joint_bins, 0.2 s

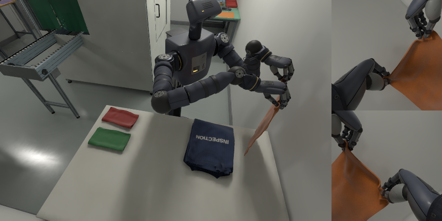R joints 98 40 -77 109 49 -47 41, 613 -30 1289, 58 24 -78, 57 56 60, 0, tips 18 38 125, 21 55 127, 3 52 126, -13 47 122, -28 49 109. L joints 55 11 -26 131 -5 -111 19, 542 153 1277, 61 17 -77, -79 3 -61, 0, tips 15 -45 124, 23 -54 127, 3 -47 125, -13 -47 121, -28 -49 109. Torso joints 760. Base. Camera 712 -673 1767, -54 38 -75, 58 81 -1

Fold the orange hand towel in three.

129 128 128 128 127 128 127 0 128 128 128 128 128 128 128 128 128 128 128 128 128 128 128 135 129 126 125 131 124 126 0 128 128 128 128 128 128 128 128 128 128 128 128 128 128 128 129 128 128 128
